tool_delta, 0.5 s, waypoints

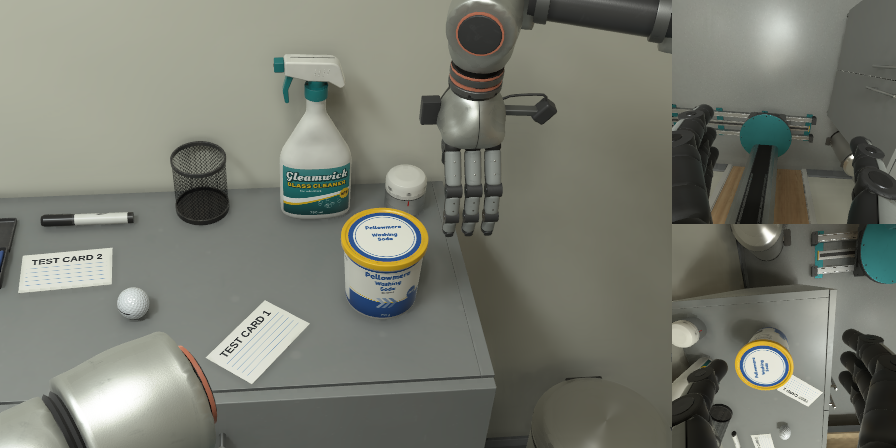R 165 740 910, -1 100 1, 9 1 -100, 112, tips 0 -66 146, 23 63 147, 0 63 147, -23 63 147. L -102 671 335, 0 100 0, -9 0 100, 126, tips 0 76 145, 23 -74 147, 0 -74 147, -23 -74 147. Camera 966, 1 66 75, 100 -2 0

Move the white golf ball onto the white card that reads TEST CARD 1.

R391493521504497500474t500513500i500485499m500485499r500485499 L500500500
